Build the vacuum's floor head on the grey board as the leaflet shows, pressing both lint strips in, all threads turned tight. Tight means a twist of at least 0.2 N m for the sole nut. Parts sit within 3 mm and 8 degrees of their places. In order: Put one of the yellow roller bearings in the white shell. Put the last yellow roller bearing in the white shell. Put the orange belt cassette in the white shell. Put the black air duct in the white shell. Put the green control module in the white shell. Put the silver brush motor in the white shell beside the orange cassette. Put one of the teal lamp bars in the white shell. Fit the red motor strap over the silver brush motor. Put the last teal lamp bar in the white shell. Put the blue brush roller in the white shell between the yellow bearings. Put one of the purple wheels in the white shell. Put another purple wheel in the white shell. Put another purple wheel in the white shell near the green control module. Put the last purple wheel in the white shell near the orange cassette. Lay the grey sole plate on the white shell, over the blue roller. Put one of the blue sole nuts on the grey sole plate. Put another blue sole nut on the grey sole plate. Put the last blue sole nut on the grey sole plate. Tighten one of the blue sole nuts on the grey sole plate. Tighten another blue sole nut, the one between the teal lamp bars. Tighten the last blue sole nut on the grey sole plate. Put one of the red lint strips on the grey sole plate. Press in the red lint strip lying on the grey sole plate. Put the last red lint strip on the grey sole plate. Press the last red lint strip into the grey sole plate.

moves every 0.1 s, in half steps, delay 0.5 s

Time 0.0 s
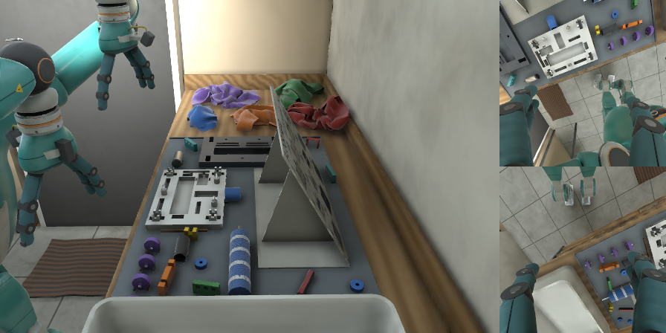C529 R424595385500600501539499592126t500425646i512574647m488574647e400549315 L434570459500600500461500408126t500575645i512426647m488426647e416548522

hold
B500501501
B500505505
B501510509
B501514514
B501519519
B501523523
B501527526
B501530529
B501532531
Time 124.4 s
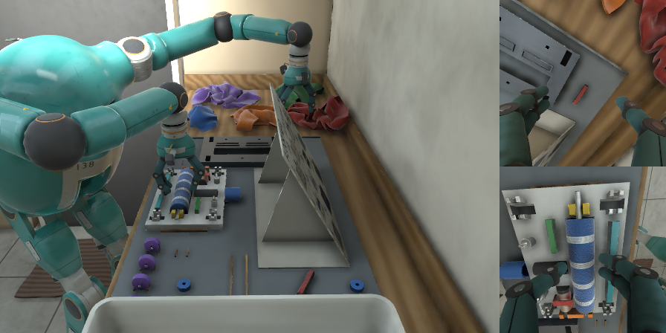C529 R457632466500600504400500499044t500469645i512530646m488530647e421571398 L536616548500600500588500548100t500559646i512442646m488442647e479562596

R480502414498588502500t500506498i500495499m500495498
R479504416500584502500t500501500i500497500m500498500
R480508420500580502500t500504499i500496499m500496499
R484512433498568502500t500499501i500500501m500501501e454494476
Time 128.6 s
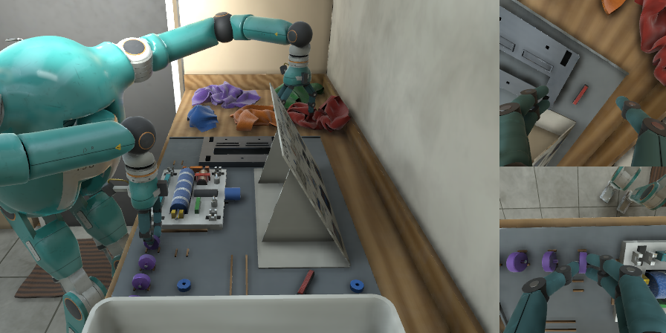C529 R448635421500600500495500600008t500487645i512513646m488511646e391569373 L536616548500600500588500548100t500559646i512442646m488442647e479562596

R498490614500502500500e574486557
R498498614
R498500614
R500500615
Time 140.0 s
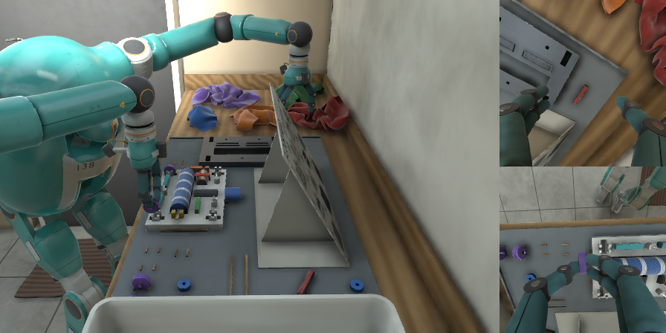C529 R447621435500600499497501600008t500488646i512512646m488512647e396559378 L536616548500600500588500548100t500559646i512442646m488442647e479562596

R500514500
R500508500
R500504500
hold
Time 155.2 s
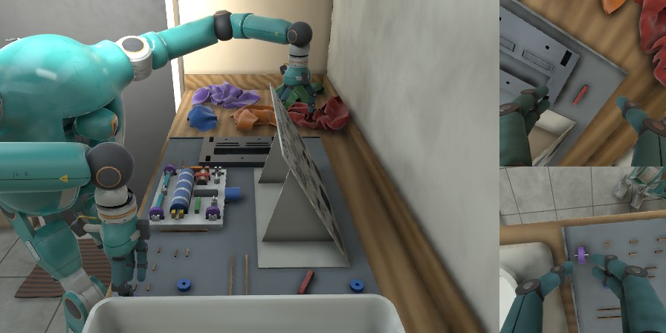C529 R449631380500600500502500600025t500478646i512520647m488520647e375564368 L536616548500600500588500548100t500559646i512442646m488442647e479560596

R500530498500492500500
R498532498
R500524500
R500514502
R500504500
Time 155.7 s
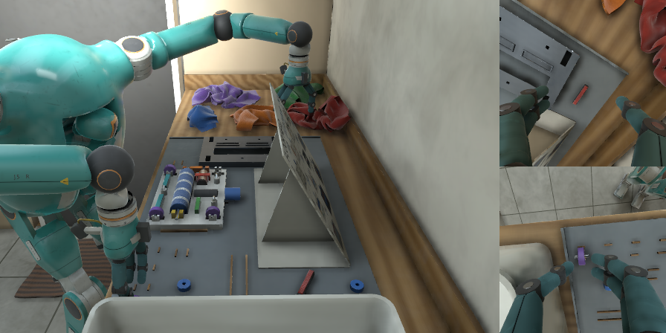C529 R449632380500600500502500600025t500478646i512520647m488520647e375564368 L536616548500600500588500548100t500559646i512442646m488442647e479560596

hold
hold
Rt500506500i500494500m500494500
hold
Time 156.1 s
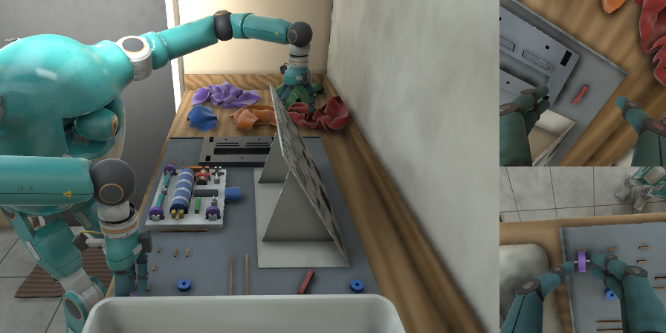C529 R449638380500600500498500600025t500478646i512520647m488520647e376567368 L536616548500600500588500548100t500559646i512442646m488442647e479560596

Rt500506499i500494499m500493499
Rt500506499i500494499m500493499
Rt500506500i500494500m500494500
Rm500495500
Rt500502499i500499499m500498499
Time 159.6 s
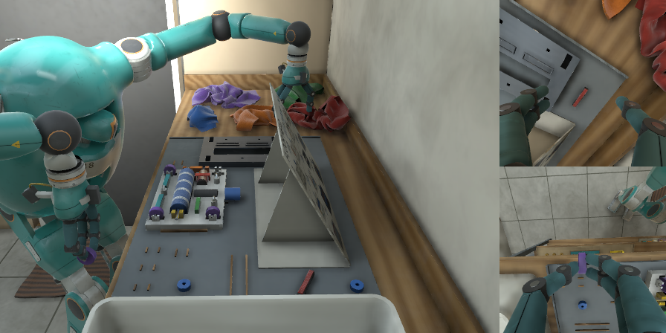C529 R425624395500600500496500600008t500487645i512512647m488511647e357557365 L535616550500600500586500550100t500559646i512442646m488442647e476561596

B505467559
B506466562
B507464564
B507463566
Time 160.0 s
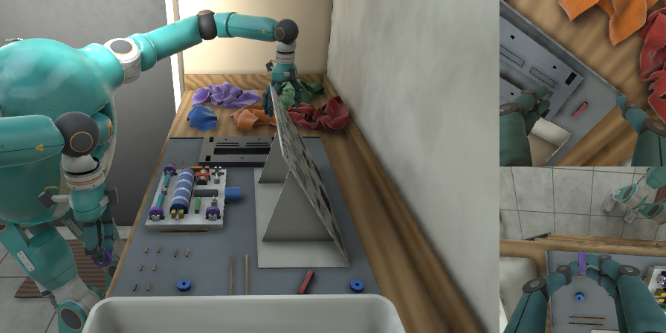C529 R434624394500600500485500599008t500487645i512512647m488511647e369557356 L526616560500600500580500559100t500559646i512442646m488442647e462560599

B507463567
B507464567
B506464565
B506465563
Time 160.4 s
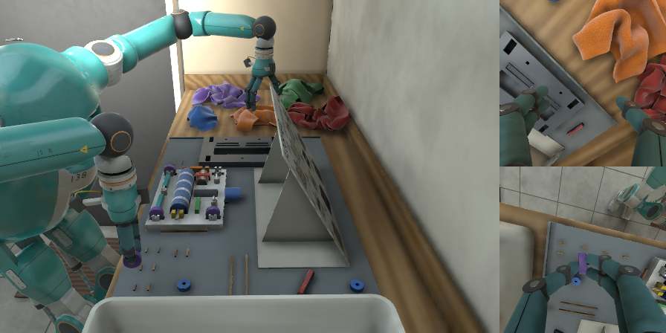C529 R448624393500600500468500595008t500487645i512512647m488511647e391557345 L509616573500600500569500573100t500559646i512442646m488442647e440560601

B506467560
B506469556
B505472551
B504474546
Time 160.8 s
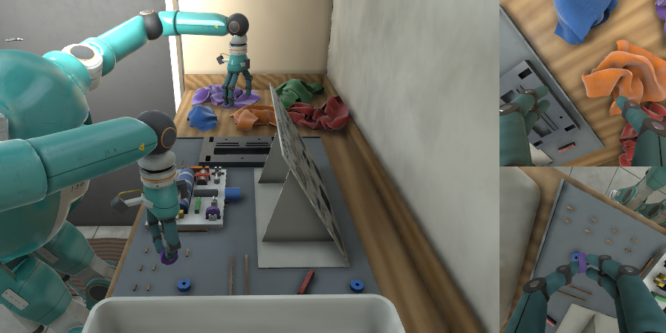C529 R465624396500600500449500586008t500487645i512512647m488511647e419557338 L488616585500600500552500585100t500559646i512442646m488442647e415560598

B503478540
B503482534
B502486527
B501489519
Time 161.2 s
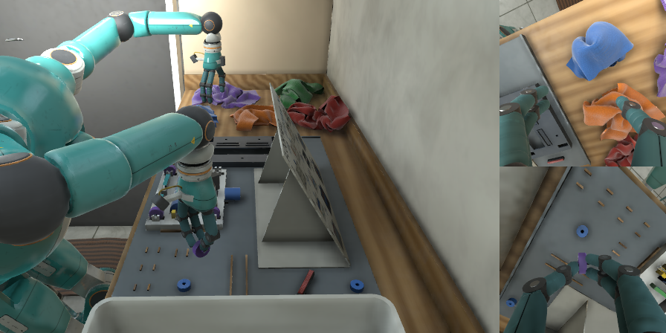C529 R479624401500600500434500575008t500487645i512512647m488511647e445557336 L467616591500600500536500593100t500559646i512442646m488442647e392560591

B501494511
hold
hold
hold
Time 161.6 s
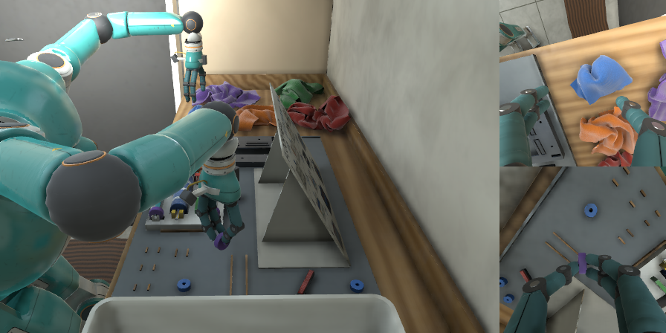C529 R488624407500600500425500566008t500487645i512512647m488511647e462557337 L452616593500600500524500597100t500559646i512442646m488442647e378560584

hold
hold
hold
hold
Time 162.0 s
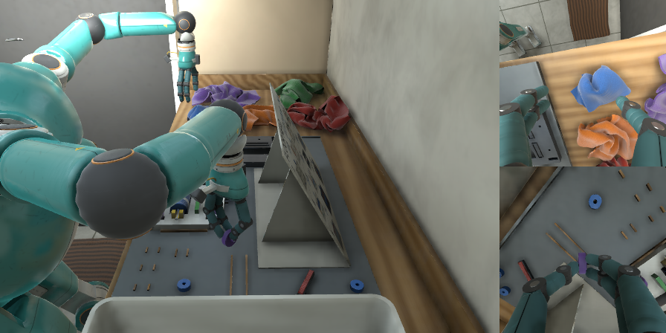C529 R490624409500600500423500563008t500487645i512512647m488511647e467557338 L448616594500600500520500598100t500559646i512442646m488442647e374560581

R498480508500502500500
R497460522500506500500
R494462558500516500500
R490476596500526500500
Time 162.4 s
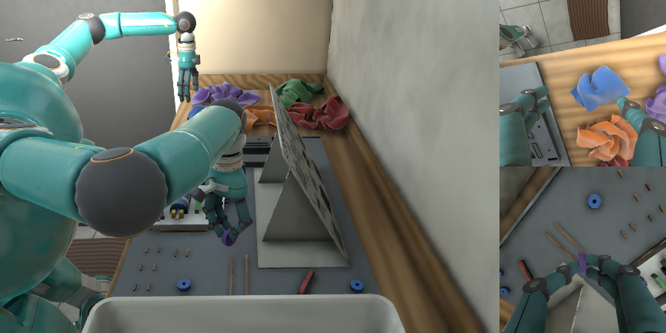C529 R490624409500600500423500563008t500487645i512512647m488511647e467557338 L448616594500600500520500598100t500559646i512442646m488442647e374560581

R487488618500532500500e566498602
R488494624500534500500e560494611
R486498624500534498500
R486500624500534498500t500508497i500492496
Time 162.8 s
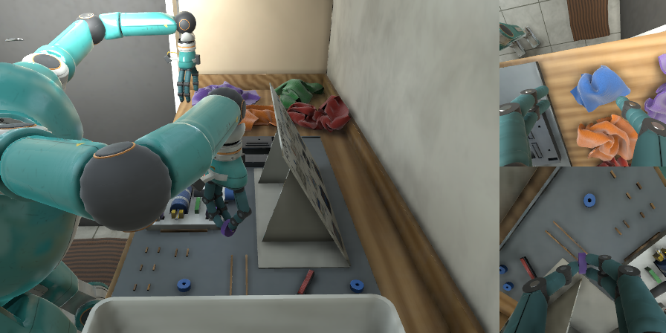C529 R490618413500600500425500566008t500487645i512512647m488511647e468556340 L448616594500600500520500598100t500559646i512442646m488442647e374560581

R486500624500534500500
R486500624502534500500e517496620
R486500624502534498500e505492620
R486502624502534498500
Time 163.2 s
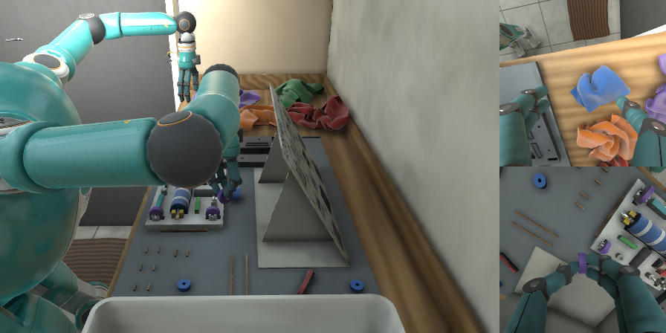C529 R486616438500600500443500582008t500487645i512512647m488511647e481556360 L448616594500600500520500598100t500559646i512442646m488442647e374560581

R487510618500532498500
R489518610500530498500
R491528590502526498500i500493498
R493536568502520498500e482516564
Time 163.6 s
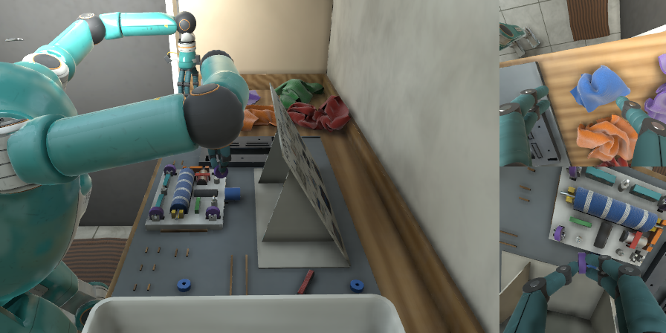C529 R482616466499600499466501594007t500487645i512512646m488511647e487556388 L448616594499600500520500598100t500559646i512442646m488442647e374560581

R498540538502512498500
R499536514
R500528502502502498500
R500518500
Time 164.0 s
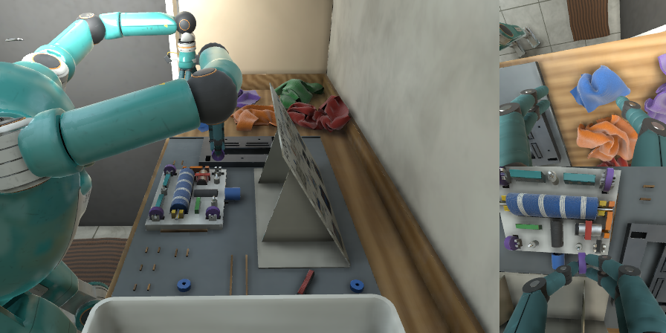C529 R479618491500600499489501599007t500487645i512512646m488511647e484558414 L448616594500600500520500598100t500559646i512442646m488442647e374560581

R500510500
R500506500
R500504500
hold
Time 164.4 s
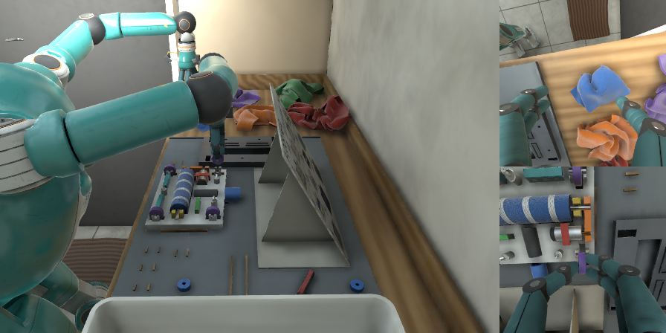C529 R478627498500600499498501600008t500487645i512512646m488511647e481562424 L448616594500600500520500598100t500559646i512442646m488442647e374561581

hold
hold
hold
R498502500498500500500
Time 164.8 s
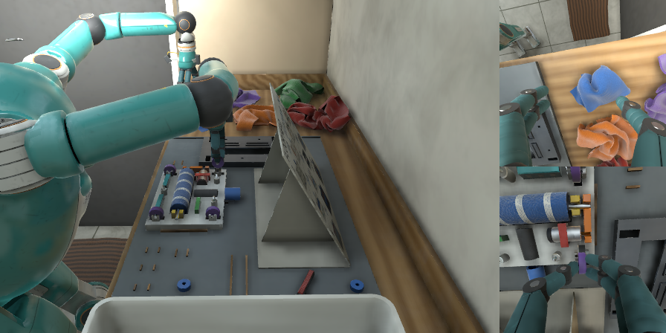C529 R478629498500600500498500600008t500487645i512512646m488511647e482563424 L448616594500600500520500598100t500559646i512442646m488442647e374561581

R496504499496500499500
R496504501496500499500
R498504502
R500504500
R502506498
R500508498
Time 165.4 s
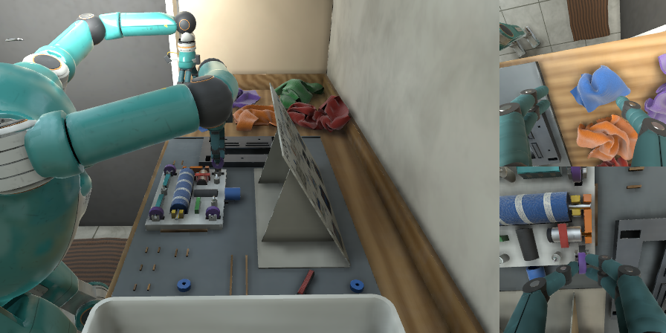C529 R477629498501600499498501600008t500487645i512512646m488511647e482563424 L448616594500600500520500598100t500559646i512442646m488442647e374561581

R500508500
hold
R500502500
hold
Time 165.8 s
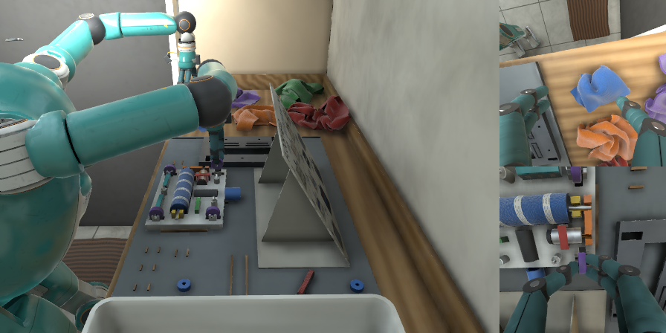C529 R477630498501600498498502600008t500487645i512512646m488511647e481564425 L448616594500600500520500598100t500559646i512442646m488442647e374561581

hold
R500512500
R500522500
R500518500
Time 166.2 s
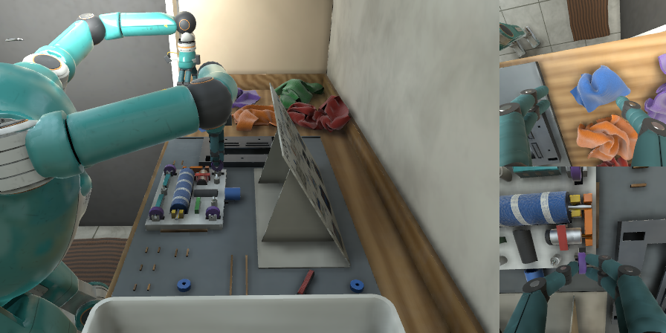C529 R477631498501600498498502600008t500487645i512512646m488511647e481565425 L448616594500600500520500598100t500559646i512442646m488442647e374561581

R500508500
R500504500
hold
hold
Rt500504499i500497499m500496499
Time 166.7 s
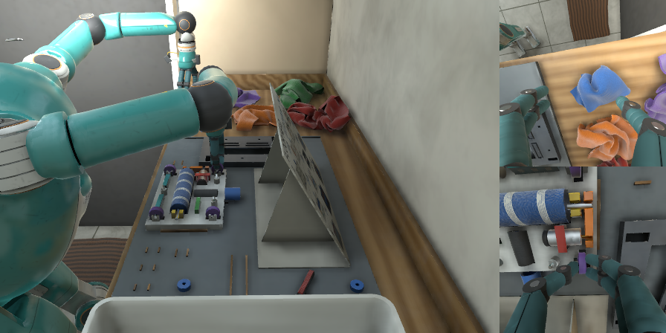C529 R477634498501600498498502600008t500487645i512512646m488511647e481566425 L448616594500600500520500598100t500559646i512442646m488442647e374561581

Rt500501500i500500501m500500501
Rt500499500i500502500m500502500
Rt500498500i500503500m500503500
Rt500497499i500505500m500505500
Ri500504500m500504500
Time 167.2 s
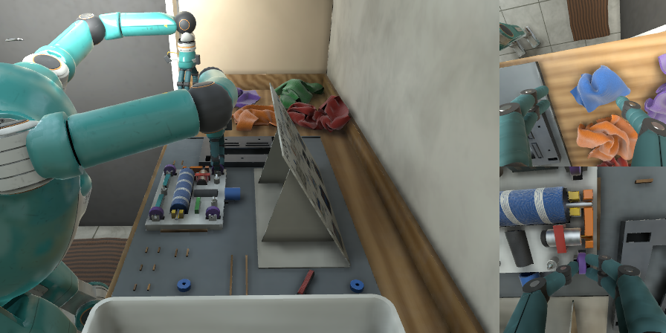C529 R477635498501600498498502600008t500487645i512512646m488511646e481567425 L448616594500600500520500598100t500559646i512442646m488442647e374561581

Ri500504500m500504500
Ri500501500m500505500
Rm500502500
hold
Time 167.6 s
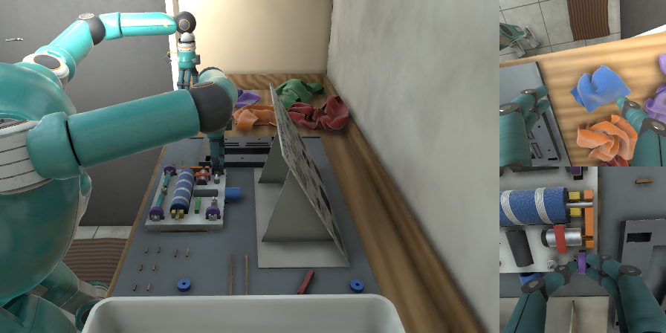C529 R477635498501600498498502600011t500484646i512513646m488512646e481567425 L448616594500600500520500598100t500559646i512442646m488442647e374561581

hold
R500478500t500496500i500504500m500503500 L508484493
R501452496 L518470481
R501428484500504500500e500452480 L544476456500498500500
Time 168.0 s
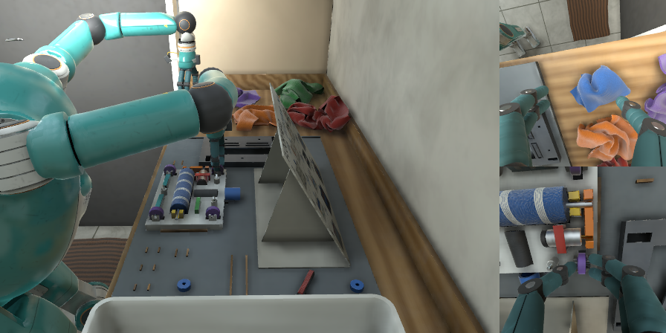C529 R477635498501600498498502600017t500482645i512517646m488517646e481567425 L448616594500600500520500598100t500559646i512442646m488442647e374561581

R501416465500508502500 L570488433
R506422436500512502500 L583496420498496500500
R507440409500514500500 L586500414
R507462393500516500500 L588500415500496500500
R506482385500516502500e511480384 L586500416500496500500
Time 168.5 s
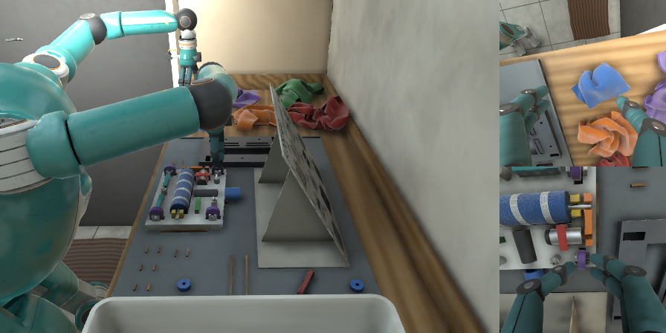C529 R477630498501600498498502600022t500480645i512519646m488519646e481564425 L450613593500600500520500598100t500559646i512442646m488442647e376560581

R507494381500516502500 L586508414498496500500
R507498383500516502500 L586520416
R507500383500516502500 L575542426500498500500
R507498383500518500500 L562556440500496498500
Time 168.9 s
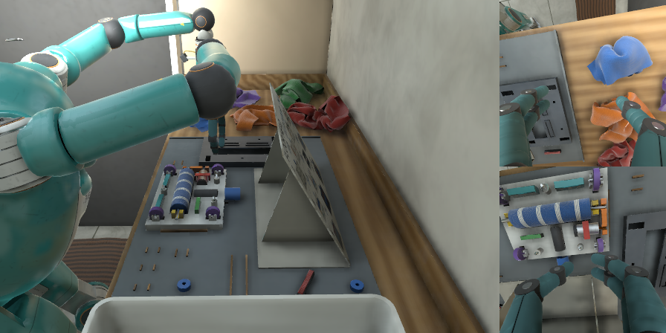C529 R478614485501600498506502600025t500478645i512520646m488520646e484554411 L467611576500600499518501598100t500559646i512442646m488442647e393564579

R504500384500518500500e464496382 L541566460
R504500384500516502500e453494386 L523568478
R507500383500516502500 L510558492498500500500
R506500385500516500500 L503540497
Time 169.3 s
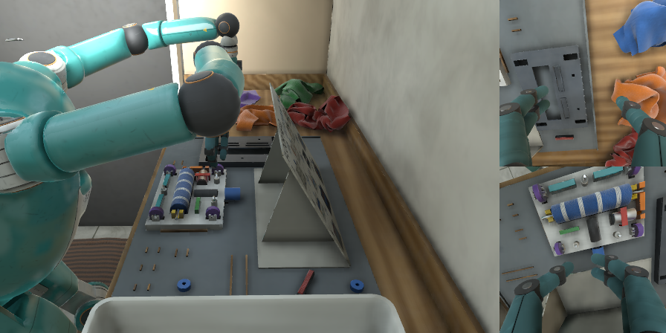C529 R480611459500600499518501598025t500478645i512520646m488520646e486552385 L486614558499600499515502599100t500559646i512442646m488442647e413567569

R506504389500516500500 L500528500
R506506397498514502500 L500516500
R506510413498512502500 L500510500
R505514429500510500500 L500506500
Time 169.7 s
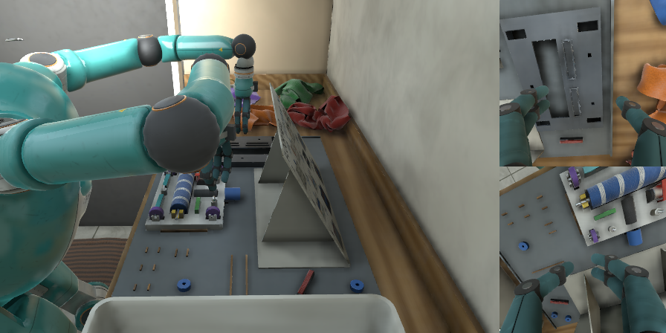C529 R483611433500600500531500595025t500478645i512520646m488520646e479551359 L496627549500600499513501599100t500559646i512442646m488442647e423574563

R503518449500508500500
R502520470
R501514486 L500502502
hold
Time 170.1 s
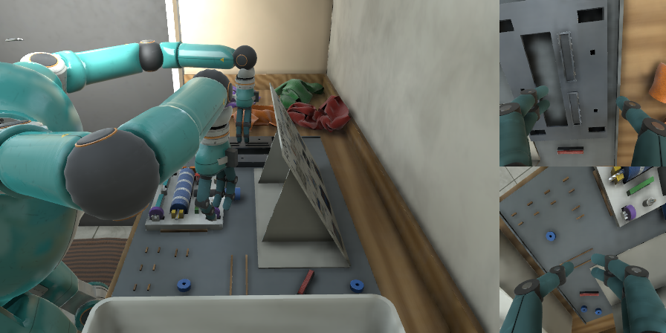C529 R485612409500600500542500591025t500478645i512520646m488520646e464552337 L497634548500600498513502599100t500559646i512442646m488442647e423577562

L500500500
hold
hold
hold
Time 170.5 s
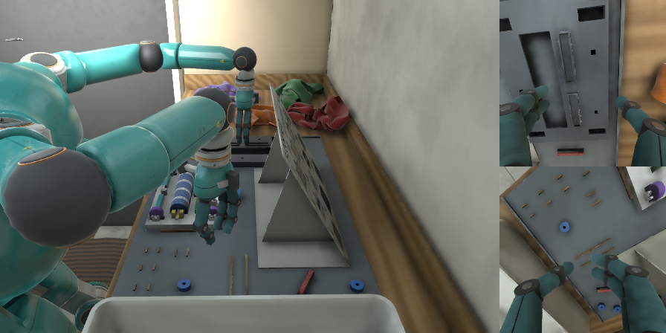C529 R486616397500600500547500588025t500478645i512520646m488520646e455553329 L497635548500600498513502599100t500559646i512442646m488442647e423577562

L498516500
L498532502
L498534502
L500528500
L500516498
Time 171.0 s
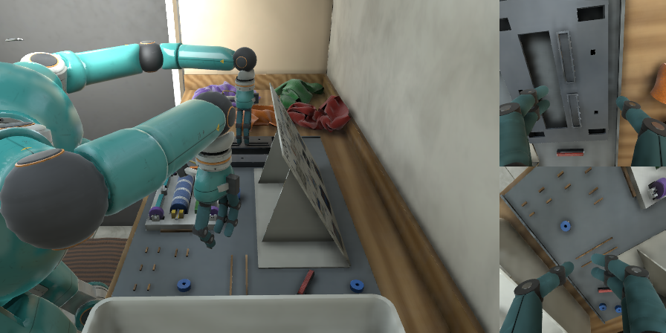C529 R486616396500600500547500588025t500478645i512520646m488520646e455553329 L497635548500600498513502599100t500559646i512442646m488442647e423577563

hold
L500500500
hold
Lt500494500i500505500m500504500
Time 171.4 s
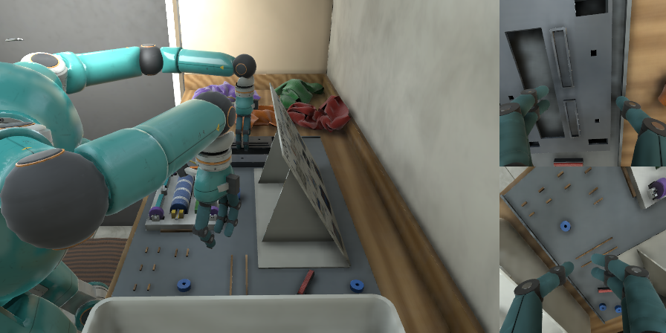C529 R486616397500600500547500588025t500478645i512520646m488520646e455553329 L497641549500600498513502599100t500559646i512442646m488442647e423580563

Lt500487500i500512500m500511500
Li500512500m500511500
Lt500501500i500501500m500501500
Lt500498500i500502500m500499500
Lt500492501i500506501m500503501
Lt500488500i500509501m500507501
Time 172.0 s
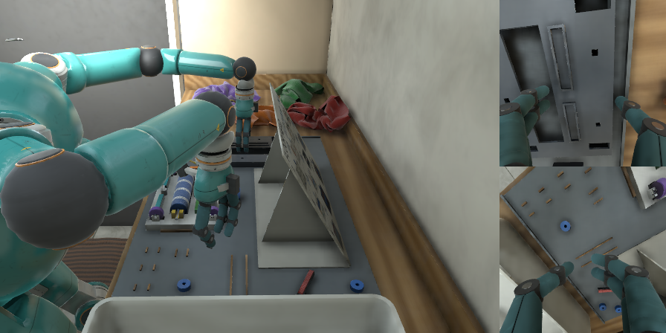C529 R486616397500600500547500588025t500478645i512520646m488520646e455553329 L497642549500600498513502599094t500556646i512445646m488444647e423581563

Lt500487500i500512500m500510500
Lt500486499i500513500
Lm500508499
Lt500486499
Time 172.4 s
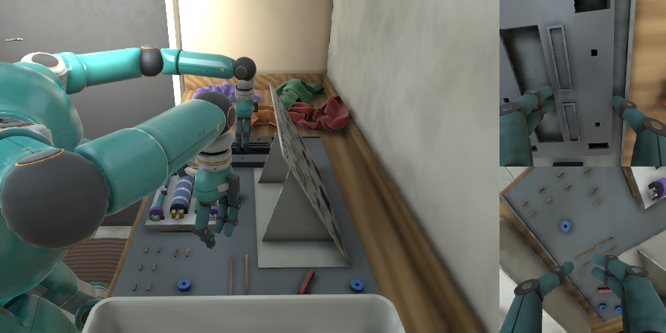C529 R486616397500600500547500588025t500478645i512520646m488520646e455553329 L497642549500600498513502599085t500552646i512449646m488450647e423581563

L500496500i500513500
L500476500e500480502
L500448498500502500500
L498420491500512500500
L494406480498522500500
L487412458498532500500
L479428434496540501500
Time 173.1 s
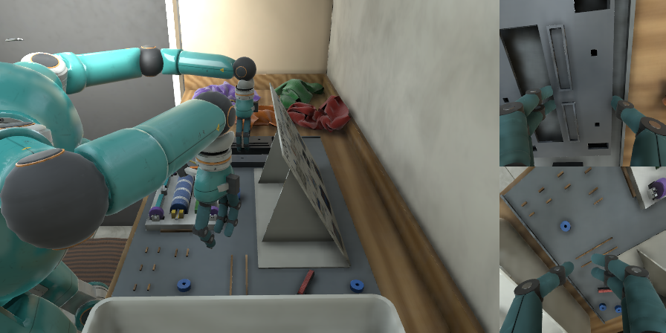C529 R486616397500600500547500588025t500478645i512520646m488520646e455553329 L497642549500600498513502599081t500549646i512450647m488453647e423581563

L473448416495546503500
L469468405495550503500
L470484401495552503500
L469494399495552503500
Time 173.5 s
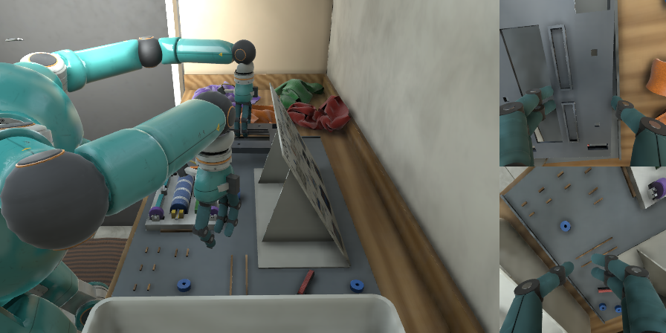C529 R486616397500600500547500588025t500478645i512520646m488520646e455553329 L496627546500600498521502598081t500549646i512450647m488453647e423573563

L469498399495552503500
L469500399495552503500
L469500399497552503500
L469500399497552503500
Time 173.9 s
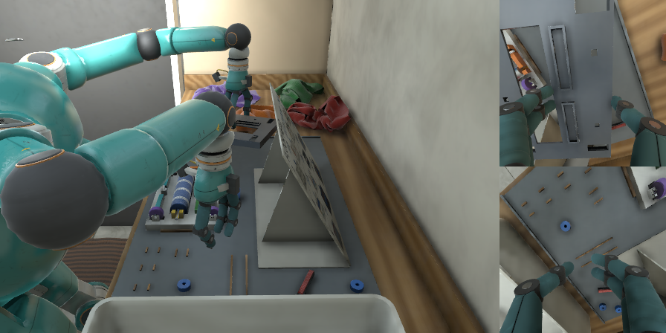C529 R486616397500600500547500588025t500478645i512520646m488520646e455553329 L491615529498600495553505585081t500549646i512450647m488453647e424568561

L469502397497554505500
L471508400497552505500
L472520404497550503500
L472532412497548503500
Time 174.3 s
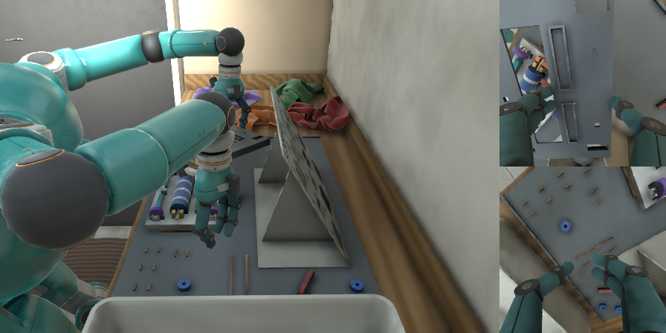C529 R486616397500600500547500588025t500478645i512520646m488520646e455553329 L485614507494600494582508557081t500549646i512450647m488453647e430569556

L477548434499538504500
L487558458499526504500
L494552480500514502500
L499542496500506500500
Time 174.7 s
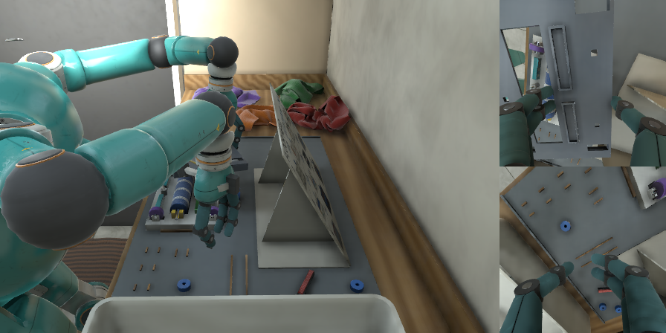C529 R486616397500600500547500588025t500478645i512520646m488520646e455553329 L478615484489599496597511520081t500549646i512450647m488453647e438570544

L500526500
L500516500
L500510500
L500506500
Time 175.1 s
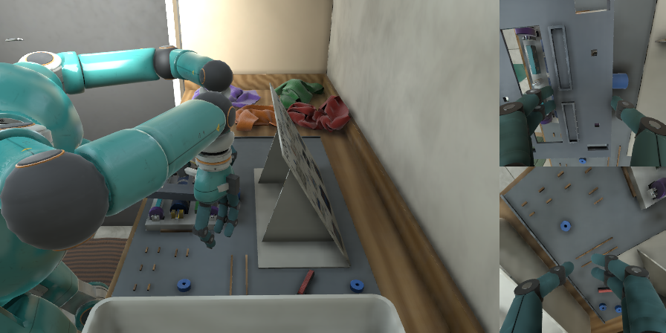C529 R486616396500600500547500588025t500478645i512520646m488520646e455553329 L474625469486599499599514491081t500549646i512450647m488453647e444576534

L500502500
hold
hold
hold
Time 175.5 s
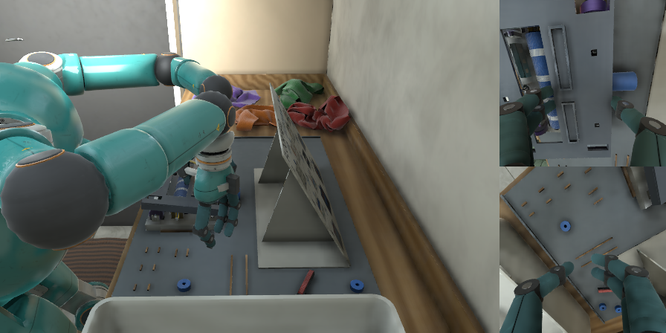C529 R486616397500600500547500588025t500478645i512520646m488520646e455553329 L474632468486599499598514488081t500549646i512450647m488453647e444579533

hold
L502500502502500502500
L501502504504498501500
L502502502
hold
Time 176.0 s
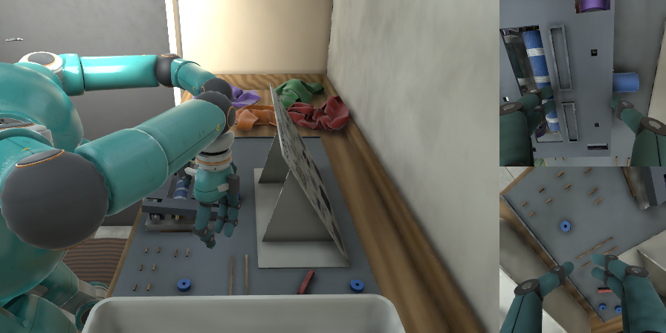C529 R486616397500600500547500588025t500478645i512520646m488520646e455553329 L474633468486599499598514488081t500549646i512450647m488453647e444580533

hold
hold
hold
L500500500
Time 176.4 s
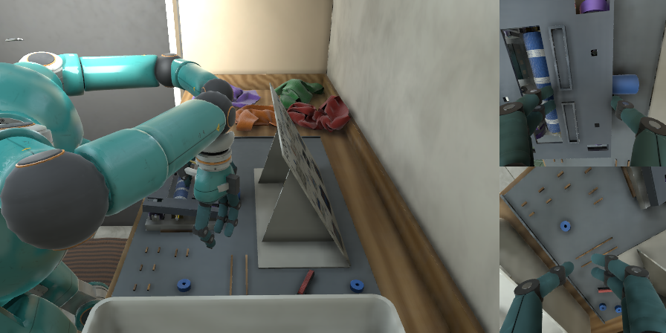C529 R486616397500600500547500588025t500478645i512520646m488520646e455553329 L474633469486599501598514489081t500549646i512450647m488453647e444580533

hold
L500502500
L500504500
L500504500
